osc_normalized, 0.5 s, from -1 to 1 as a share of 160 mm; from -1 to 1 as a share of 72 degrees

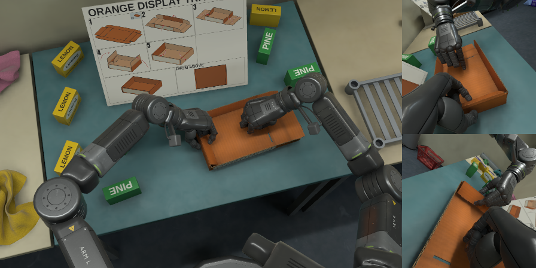R 531 -137 794, 1 20 -98, -8 98 20, 0, tips 21 44 80, 17 51 125, 6 44 75, -10 41 66, -23 39 60. L 513 7 809, -30 -9 -95, -24 97 -1, 8, tips 15 -32 123, 15 -67 125, 7 -43 69, -10 -40 62, -21 -39 57. Base. Camera 104 102 1939, 36 -8 -93, -20 -98 1

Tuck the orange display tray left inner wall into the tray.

[0.000, 0.000, 0.000, 0.000, 0.000, 0.000, 1.00, 0.000, 0.000, 0.000, -0.001, -0.009, 0.001, 0.000, 0.000, 0.000, 0.000, 0.000, 0.000, 0.000, 0.000, 0.000, 0.000, 0.000, 0.000, 0.000, 0.000, 0.000, 1.00, -0.002, -0.017, 0.004, 0.005, 0.021, -0.003, -0.005, 0.002, 0.006, 0.002, -0.004, 0.001, 0.002, -0.006, -0.002, 0.000, 0.000, 0.000]
